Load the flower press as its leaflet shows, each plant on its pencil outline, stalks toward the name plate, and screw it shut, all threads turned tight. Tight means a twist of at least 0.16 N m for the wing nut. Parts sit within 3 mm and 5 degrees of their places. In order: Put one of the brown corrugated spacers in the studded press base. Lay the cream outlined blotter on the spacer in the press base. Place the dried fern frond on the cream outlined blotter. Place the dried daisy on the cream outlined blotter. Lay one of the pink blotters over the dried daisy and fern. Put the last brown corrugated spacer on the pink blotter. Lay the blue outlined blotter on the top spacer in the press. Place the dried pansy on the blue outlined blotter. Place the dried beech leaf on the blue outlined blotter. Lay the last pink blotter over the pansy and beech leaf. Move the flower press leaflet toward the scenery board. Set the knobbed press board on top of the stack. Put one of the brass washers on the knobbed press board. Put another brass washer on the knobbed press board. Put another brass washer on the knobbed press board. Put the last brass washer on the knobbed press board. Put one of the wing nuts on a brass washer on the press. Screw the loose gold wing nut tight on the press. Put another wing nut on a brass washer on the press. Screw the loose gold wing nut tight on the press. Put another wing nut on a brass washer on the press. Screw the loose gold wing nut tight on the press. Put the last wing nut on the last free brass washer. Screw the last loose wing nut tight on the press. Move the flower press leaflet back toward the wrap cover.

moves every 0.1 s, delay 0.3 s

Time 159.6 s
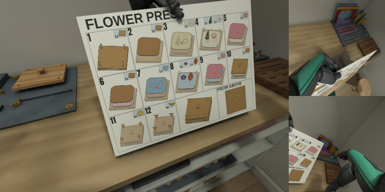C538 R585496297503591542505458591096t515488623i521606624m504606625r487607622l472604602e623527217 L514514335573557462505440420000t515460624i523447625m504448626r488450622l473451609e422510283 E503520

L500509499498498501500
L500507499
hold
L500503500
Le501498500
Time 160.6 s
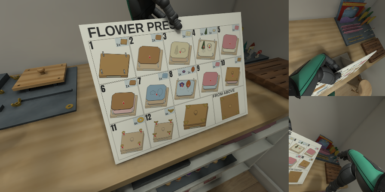C538 R585496297503591542505458591096t515488623i521606624m504606625r487607622l472604602e623528217 L514519336574557464511438423000t515461624i522448626m504448625r488450622l473451609e421511283 E503520

Lt500501500i500499500m500499500r500499500l500499500
Lt500501500i500498500m500498500r500498500l500498500
Lt499501499i500497500m500497500r500497499l500497500
Lt499501499i500496500m500496500r500496500l500496500
Lt499507499i500491500m500490500r500489500l500490500
Lt499514500i500486500m500487500r500484500l499482500
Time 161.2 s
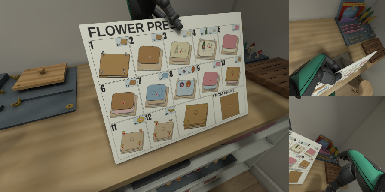C538 R585496297503591542505458591096t515488623i521606624m504606625r487607622l472604602e623527217 L514520335573558464511438423003t516465625i522447626m504447625r488449622l473450609e421511283 E503520

Lt500518500i499483500m500487500r500482500l499480500
Lt500511500m500487500r500487500l500487500
Lt500504500m500492500r500492500l501491500
hold
hold
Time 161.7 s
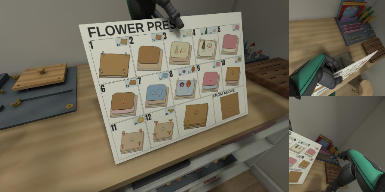C538 R585496297503591542505458591096t515488623i521606624m504606625r487607622l472604602e623527217 L514520335573558464511438423034t515480624i522430626m504432625r488430622l472430610e421511283 E503520

hold
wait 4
L496497502
L488491505
L481485508
L478482510
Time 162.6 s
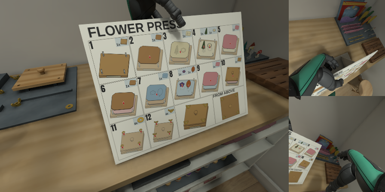C538 R585496297503591542505458591096t515488623i521606624m504606625r487607622l472604602e623527217 L514520336573558464511438423040t515481624i521426626m504426625r488425622l473424610e421511283 E503520

L479483510
L483486509
L488490506
hold
hold
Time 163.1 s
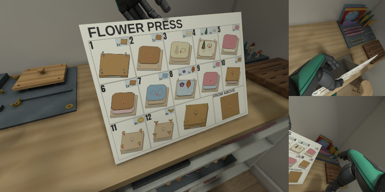C538 R585496297503591542505458591096t515488623i521606624m504606625r487607622l472604602e623527217 L504512340573558464511438423040t515481624i521426626m504426625r488425622l473424610e421509282 E503520

hold
hold
B505499506
B512499517
B521498529
B528498538
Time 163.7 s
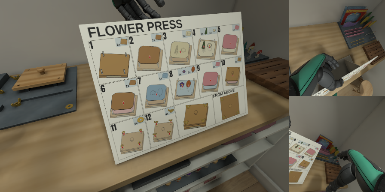C538 R585496297503591542505458590096t515488623i521606624m504606625r487607622l472604602e623528218 L503511341573558464511438423040t515481624i521426626m504426625r488425622l473424610e421509283 E503520

B533498544
B533498545
B530498542
B525498535
B518498525
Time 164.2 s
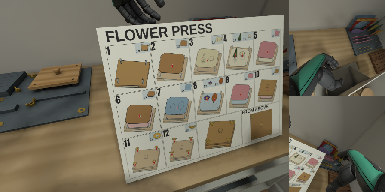C538 R585496297503591542505458591096t515488623i521606624m504606625r487607622l472604602e623527217 L503511341573558464511437423040t515481624i521426626m504426625r488425622l473424610e421509282 E503520

B509499513
hold
hold
hold
hold
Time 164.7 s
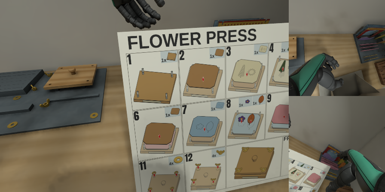C538 R585496297503591542505458591096t515488623i521606624m504606625r487607622l472604602e622527217 L503511341573558464511437423040t515481624i521426626m504426625r488425622l473424610e421509282 E503520

hold
hold
hold
hold
Lt500503500i500496500m500498500r500501500
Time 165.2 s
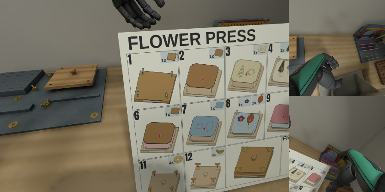C538 R585496297503591542505458591096t515488623i521606624m504606625r487607622l472604602e623527217 L503511341573558464511438423040t515481624i521426626m504426625r488425622l473424610e421509282 E503520

Lt500511501i501486501m500491501r500511496l500503499
R500500500 Lt500522501i502479501m501480501r501527480l504522491
Lt500526499i502474498m502473500r502532460l506535474
Lt500521498m502477499r502521454l505531458
Li501490497r502509468l502516462
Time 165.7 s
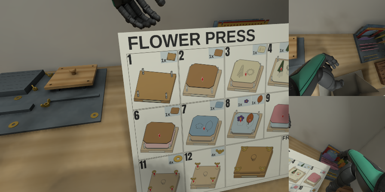C538 R585496297503591542505458591096t515488623i521606624m504606625r487607622l472604602e623527217 L503511341573558464511438423061t515491626i522413627m504417626r488438616l474430608e421509282 E503520

L500500500r501502487l501503476
Li500498500r500500497l500500491
Lr500500495l501500496
L497501501500499501500t500491502i500509502m500503500l500500498
L488505504501498504500t500485502i500516502m500509500
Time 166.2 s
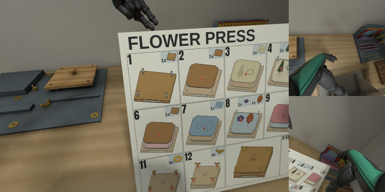C538 R585496297503591542505458591096t515488623i521606624m504606625r487607622l472604602e623527217 L503511341573558464511438423096t515512623i524394624m506394626r490460571l479461561e421509282 E503520

L477510509502496507500t500484501i500514501m500511500r500500499
L466515513502494511500t500488500i500510500m500511500
L459518516502493513500t500490500i500509500m500511500
L456520517503493515500t500488500i500510500m500512500
L455521518503493515500t500488500i500510500m500512500e489498495
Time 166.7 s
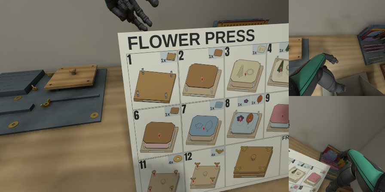C538 R585496297503591542505458591096t515488623i521606624m504606625r487607622l472604602e623528217 L495515344569565469520440422073t515495625i524410626m506405625r490460566l479461559e418509281 E503520

L456521518503492515500i500510500m500512500e490497495
L455521518503492515500t500498500i500505500m500505500
L456521518503492516500t500498500i500504500m500505500
L455522518503492516500t500497499i500504499m500502499
L456521519503492515500t500501500i500501500m500501500
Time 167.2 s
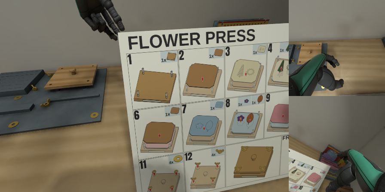C538 R585496297503591542505458591096t515488623i521606624m504606625r487607622l472604602e623528217 L472526354554582480544452424044t515482625i524424626m506422626r490460566l479461559e413509279 E503520

L456522518503492515500t501500500m500502500
L456522518503492515500t500501500e496502499
L456521518503492516500e498501499
L456521519504492516500e499503501
L457522518504492515500e498506502
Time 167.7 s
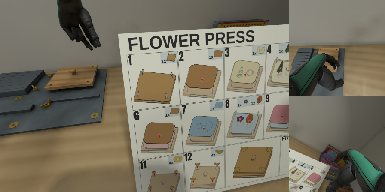C538 R585496297503591542505458591096t515488623i521606624m504606625r487607622l472604602e623528217 L449538364533594490564470429041t515481624i524426626m506425625r490460566l479461559e410511279 E503520

L457522518503492515500e501507503
L459520517503493514500e502506504
L465524515502494512500
L473524512502495509500
L485525507502497506500
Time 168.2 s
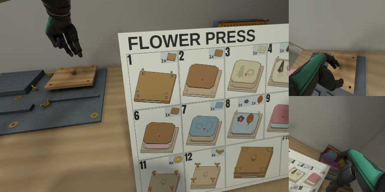C538 R585496297503591542505458591096t515488623i521606624m504606625r487607622l472604602e623527217 L426549373509600498578492438041t515481624i524426626m506425625r490460566l479461559e410513280 E503520

L495520503
L500511500
hold
hold
hold
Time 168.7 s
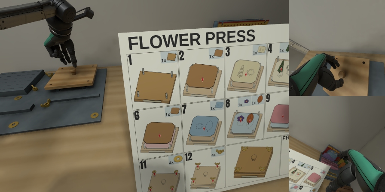C538 R585496297503591542505458591096t515488623i521606624m504606625r487607622l472604602e623528217 L419559376500600500581500441041t515481624i524426626m506425625r490460566l479461559e409518281 E503520

L499507499
L499514498
L498517498
L499514498
L499513499
L500511499
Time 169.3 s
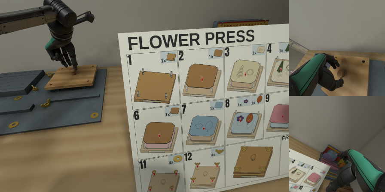C538 R585496297503591542505458591096t515488623i521606624m504606625r487607622l472604602e623528217 L418563376500600500581500441041t515481624i524426626m506425625r490460566l479461559e408519281 E503520

L500507500
hold
hold
Li500500499
hold
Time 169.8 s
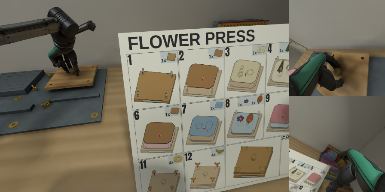C538 R585496297503591542505458591096t515488623i521606624m504606625r487607622l472604602e623528217 L418568376500600501581500441040t515481624i524426626m506426625r490460566l479461559e406521281 E503520

Lt500495500i500507500m500506500
Lt500489500i500511500m500511500
Lt500489500i500511500m500512500
Lt500489500i500506500m500511500
Lt500492500i500505500m500505500
Lt500501500i500502500
Lt500498499m500500499r500500499
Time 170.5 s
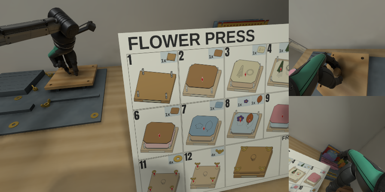C538 R585496297503591542505458591096t515488623i521606624m504606625r487607622l472604602e623528217 L418568376500600501581500441018t515471624i524437625m506438625r490460566l479461559e407521281 E503520

Lt501494497i499503498m500502498r500500497l501500497
L500497500i499502499
L500491500t501492498i500504499m500504499r500500497e503492500
L500481500500500500500r500500497l501499497e504489499
L500472499t500494499r500500497
L500469499i499504499r500500497
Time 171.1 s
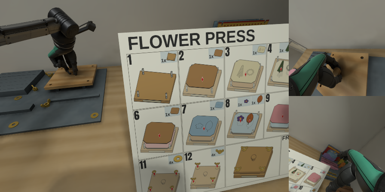C538 R585496297503591542505458591096t515488623i521606624m504606625r487607622l472604602e623527217 L418567375500600500581500441014t515468623i523439625m506440624r490460563l479461557e407520280 E503520

L500471499r500500497l500500498
L500480500
L500489500
Lr500499498l500499498
hold
